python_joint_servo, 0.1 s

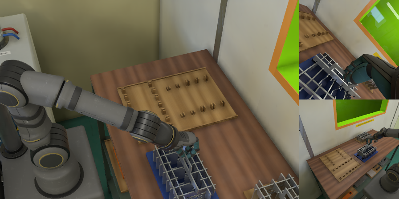R joints 3 -13 -27 126 27 32 -49, 411 -137 138, 7 1 -100, 100 -1 7, 0, tips 13 33 104, 18 44 106, 4 45 105. Torso joints 492. Base. Camera 116 -702 1015, 22 65 -72, 95 -32 0
arm.servo_j([0.060, -0.234, -0.464, 2.207, 0.466, 0.564, -0.854])
arm.gripper.move(0.000)
arm.move_thumb(0.013, 0.033, 0.104)
arm.move_index(0.018, 0.044, 0.106)
arm.move_middle(0.004, 0.045, 0.105)
torso.move(0.492)
base.move(0.000, 0.000, 0.000)

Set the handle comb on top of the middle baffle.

arm.servo_j([0.055, -0.237, -0.467, 2.233, 0.478, 0.529, -0.867])
arm.move_thumb(0.014, 0.043, 0.101)
arm.move_index(0.018, 0.038, 0.103)
arm.move_middle(0.004, 0.041, 0.103)
